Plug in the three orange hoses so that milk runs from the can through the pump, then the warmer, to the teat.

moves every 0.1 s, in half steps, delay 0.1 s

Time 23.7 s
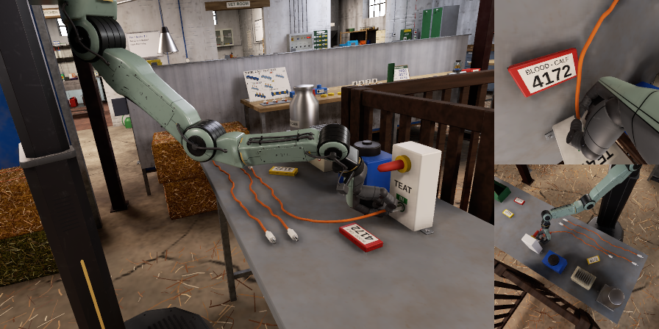C520 R587609439585549480475570567000t524543627i525566630m508552587r486549577e468557463

R531492515m500500496r500500497
R525488516m500500496r500500497
R527492513m500500496r500500497
R529496511m500500496r500501497
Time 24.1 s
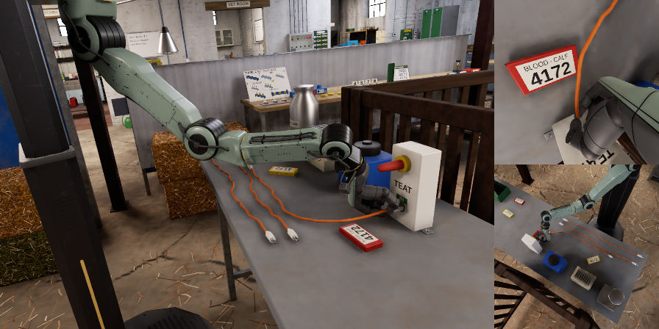C520 R587610439585549480475570567000t525543626i525566629m508552582r486549573e469557463

R530492509m500500496r500501497
R530488509
R529492514m500501497r500501497
R529496518
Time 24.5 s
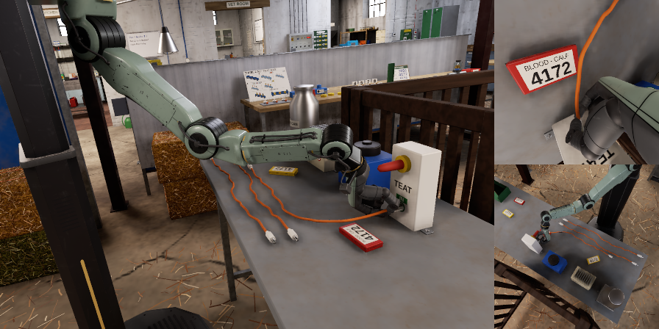C520 R587610439585549481475570567000t525543626i525566629m508552578r486550570e469556463

R528494516
R529492514m500502499r500501498
R529492514498500499500
hold
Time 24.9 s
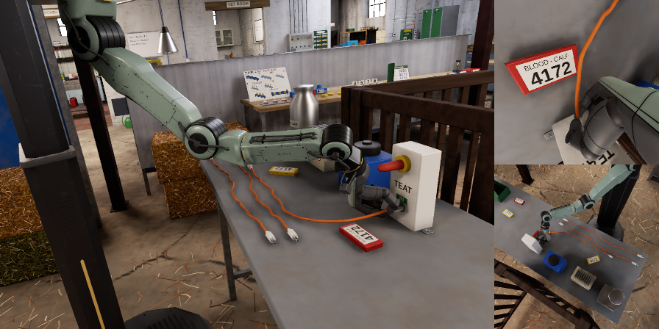C520 R587610439585549481475570567000t525543626i525566629m508554576r486551567e469556463

hold
R521492511500502496500t498506499i501493498m500499501r500500501
R512492508t497499501i499502500m500498506r500498505
R504494505500504496500t497491504i498512501m500500507r501497508
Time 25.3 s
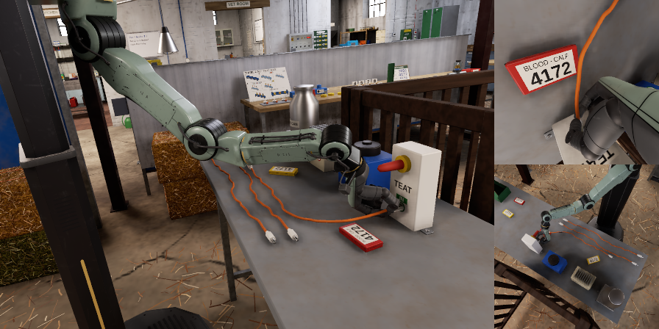C520 R587610439585548480476570567000t525543626i525566629m508553578r486551569e468558463

R498496503500504496500t497489503i497515501m500499510r500499506
R493498500500504496500t497488503i498514502m499500509r500499507
R492496495t496490502i499506501r500499506
R489494498500502500500t499497500i500501500
